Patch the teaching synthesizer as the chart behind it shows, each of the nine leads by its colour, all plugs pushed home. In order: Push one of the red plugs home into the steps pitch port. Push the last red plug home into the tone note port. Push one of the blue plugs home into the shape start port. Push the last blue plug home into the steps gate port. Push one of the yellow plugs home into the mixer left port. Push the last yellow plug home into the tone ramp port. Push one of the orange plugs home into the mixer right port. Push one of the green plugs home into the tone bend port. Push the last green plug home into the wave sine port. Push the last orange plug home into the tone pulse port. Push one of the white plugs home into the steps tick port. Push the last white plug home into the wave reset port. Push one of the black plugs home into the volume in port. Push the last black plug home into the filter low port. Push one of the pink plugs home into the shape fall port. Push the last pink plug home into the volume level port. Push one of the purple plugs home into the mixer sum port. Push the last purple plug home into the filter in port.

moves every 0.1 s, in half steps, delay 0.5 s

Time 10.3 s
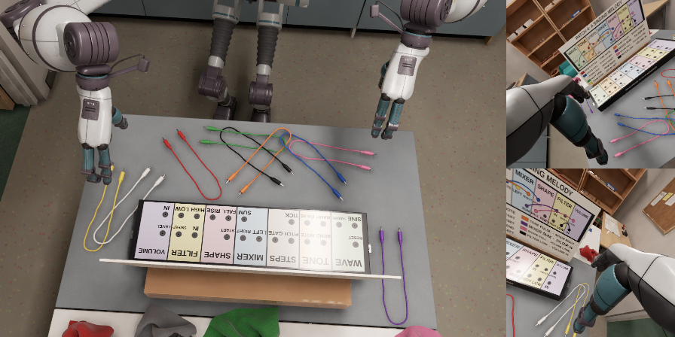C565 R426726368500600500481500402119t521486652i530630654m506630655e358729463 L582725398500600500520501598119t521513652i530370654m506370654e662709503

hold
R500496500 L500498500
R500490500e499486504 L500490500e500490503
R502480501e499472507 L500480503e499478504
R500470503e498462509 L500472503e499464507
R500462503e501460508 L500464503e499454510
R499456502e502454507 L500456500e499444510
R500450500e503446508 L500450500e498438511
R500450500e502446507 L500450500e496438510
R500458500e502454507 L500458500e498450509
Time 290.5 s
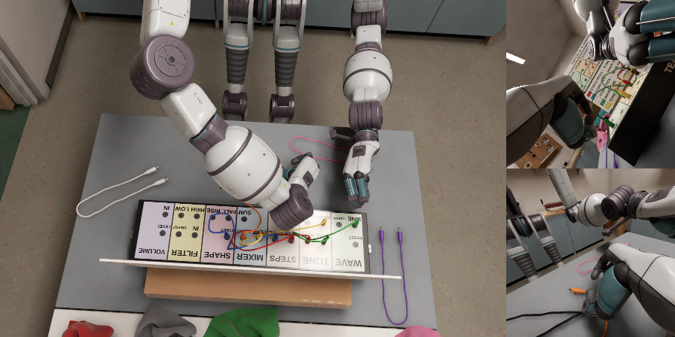C565 R533792390466578552582498557012t524535633i526581636m509554593e457692398 L577769350520555419544570557000t524454633i527429635m509446593e604775519

R481522528e469524510
R474530536500498500500e458532514
R474532536501498498500
R481524528500498497500
R487520518498498499500
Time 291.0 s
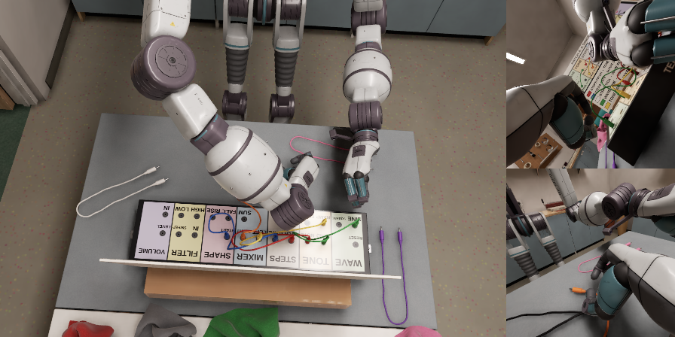C565 R532793392465578551582498558012t524535633i526581636m509554593e456692399 L577769350519555419544570557000t524454633i527429635m509446593e604775519

R494520510
R498520506
R499518502
hold
Rt497500501
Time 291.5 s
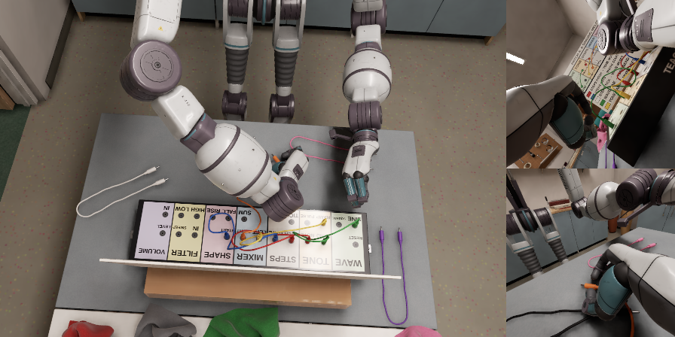C565 R526800399465579550580498559012t524535633i526581636m509554593e448698401 L576769350519555418544570557000t524454633i527429635m509446593e604775519

R496516505t498500500i500499500
Rt498503499i500497499m500500497
Rt498505499i500495498m500499496
R497512503m500500496
R497510503t498505500i501496500m500500496
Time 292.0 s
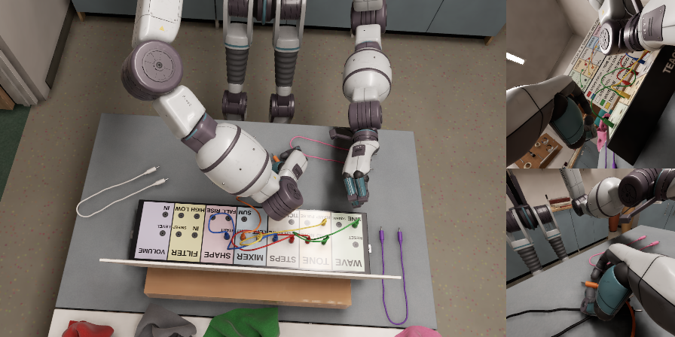C565 R526802399465579550580499560012t526535632i526581635m509554593e449699401 L576769350519555419544569557000t524454633i527429635m509446593e604774519

R499508504m500500496
Rt497505500i500498500m500500496
Ri500498500m500500496
Rt498505500i500498500m500500496
Ri500498500m500500496
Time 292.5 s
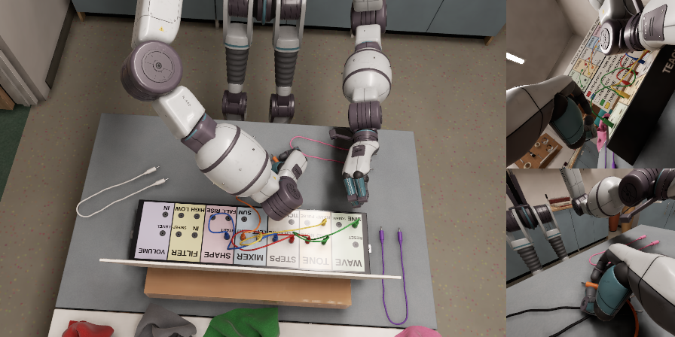C565 R526802399464579550580499559008t527537631i527576633m509554588e449699401 L576769350519555419544569557000t524454633i527429635m509446593e604775519

Rt498504500i500498500m500501497
Rt497504500i500498500m500501498
Rt497504500i500498500
Rt497504500i500498500m500501499
Rt497504500i500497500
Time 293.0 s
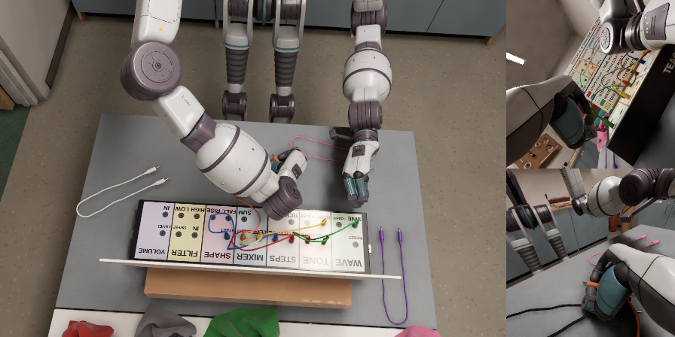C565 R526802400465579550580499559002t527541631i527572633m509554581e448699401 L576769350519555419544570557000t524454633i527429635m509446593e604775519

R500504503t497505500
R500500503
R499496502t498505499i501496499
R500492500t499505499
R500486500
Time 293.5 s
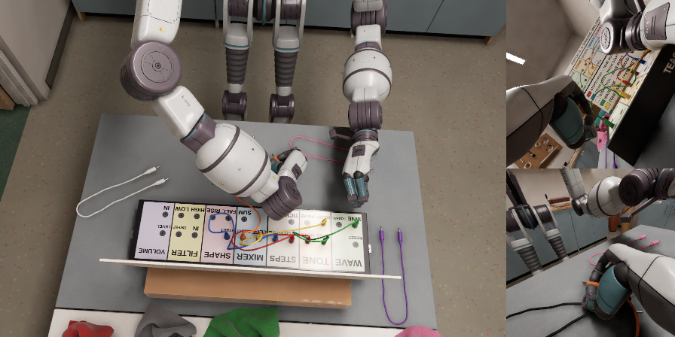C565 R526802400465579550581499559000t527543631i527571633m509556579e448699401 L576769350519555418544570557000t524454633i527429635m509446593e604775519

R500482500
R500474500t500502499i500498499
R502460501m500499502
R500454500m500499503
R500460500
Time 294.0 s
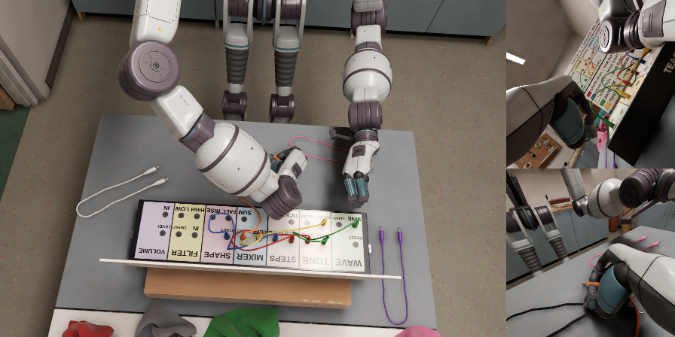C565 R526800400465579550580498559000t525545633i528571635m509556578e447697401 L577769350519555418544570557000t524454633i527429635m509446593e604775519

R499478502m500500502
R500492500
hold
hold
hold
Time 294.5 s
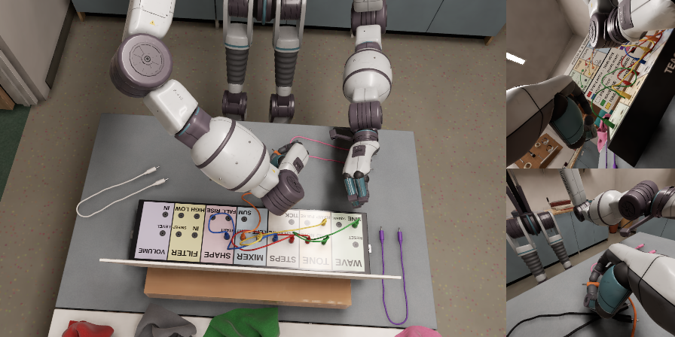C565 R526790400465579550580498559000t525544633i527571635m509555581e444691400 L577769350519555418544570557000t524454633i527429635m509446593e604775519

R501498496498500499500t500503499i500497499
R502494491494500495500t500504499m500500498
R506488481488500489500
R508482475481498486500i501496499m500500497
R511478470475498480500
R512476462473500476500
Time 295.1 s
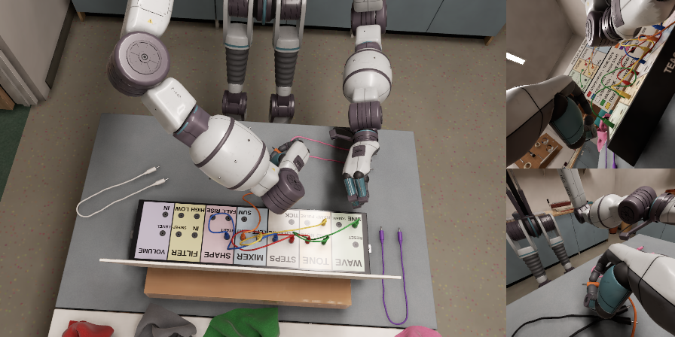C565 R526789400465579550580498559000t525544633i527571635m509555582e443691400 L577769350519555418544570557000t524454633i527429635m509446593e604775519

R512476460471500475500t501505498i501495497
R510476461471500475500t501504498
R510474461470500476500i500496498
R510476461471500475500t501505498
R510476461471498475500m500501500
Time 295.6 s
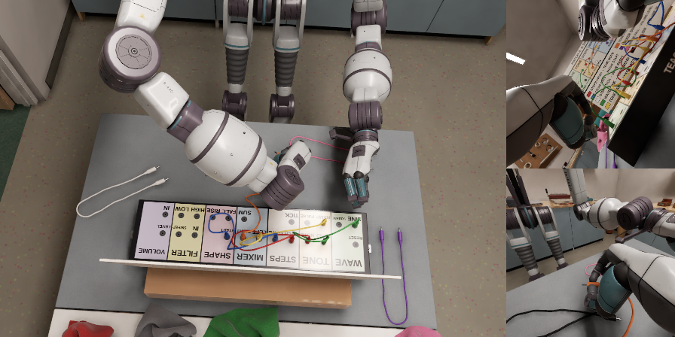C565 R528786394473588539580498561000t524545633i527571635m509555579e438686399 L577769350519555418544570557000t524454633i527429635m509446593e604775519

R510478461471500475500i501495498
R510476461470500474500
R510478461470500474500
R510480461471500475500t501506497
R510480461471500475500t501507497i501494497
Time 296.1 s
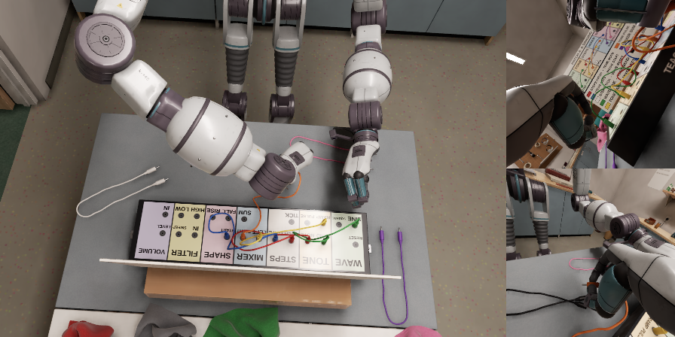C565 R532780382495599514579496562000t524545633i527570635m509555579e427681401 L577769350519555418544570557000t524454633i527429635m509446593e604774519

R512480460471500475500t501508496i501493496
R510480461471500475500t501509496i501492496
R510482461473500473500i502491495
R510482461473502473500
R512482462473502473500
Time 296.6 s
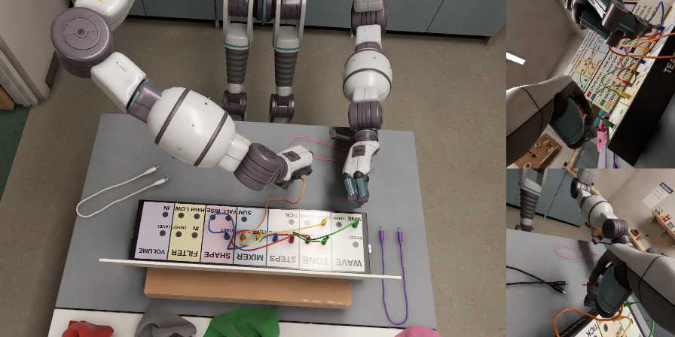C565 R537773369520597485577494563000t524545633i527570635m509556579e415682406 L576769350519555418544570557000t524454633i527429635m509446593e604775519

R513482461470500474500
R513482461470500474500
R510486461473502473500
R509490465477502477500
R509500471479502482500
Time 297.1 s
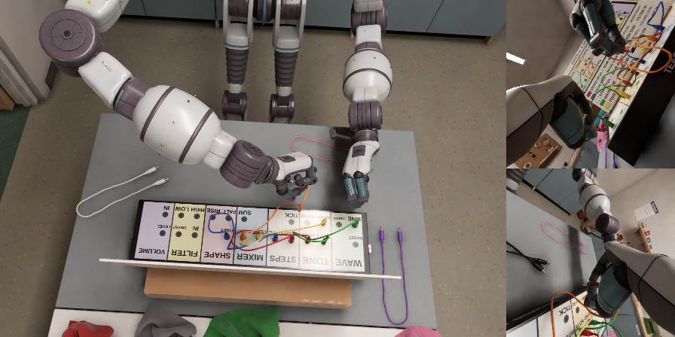C565 R540768359539585464576492565000t524545633i527570635m509556579e408689411 L576769350519555419544570557000t524454633i527429635m509446593e604775519

R507514477483502485500t501508496i501492496
R506532484488502489500t501509496
R504548490492500493500t501508496
R501556496495500496500t501507497i501493497
R500552500t501504498i501496498m500500499
